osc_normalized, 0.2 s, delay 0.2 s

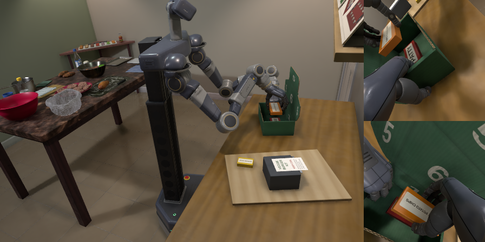R 534 -15 115, 0 -1 -100, 99 11 -1, 52, tips 16 8 124, 21 75 125, 4 75 125, -13 75 122, -27 71 109. L 523 113 17, 5 -4 -100, -3 100 -4, 6, tips 16 -41 124, 21 -62 125, 4 -62 125, -13 -62 121, -28 -63 109. Base. Camera 417 -1291 752, -27 83 -48, 96 24 -11

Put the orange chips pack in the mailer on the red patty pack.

[-0.001, -0.001, -0.190, 0.000, 0.000, 0.000, 0.23, -0.009, -0.001, 0.000, 0.000, 0.000, 0.000, 0.000, 0.000, 0.000, 0.000, 0.000, 0.000, 0.000, 0.000, 0.000, 0.000, 0.000, 0.000, 0.000, 0.000, 0.000, 1.00, 0.000, 0.000, 0.000, 0.000, 0.000, 0.000, 0.000, 0.000, 0.000, 0.000, 0.000, 0.000, 0.000, 0.000, 0.000, 0.000, 0.000, 0.000]
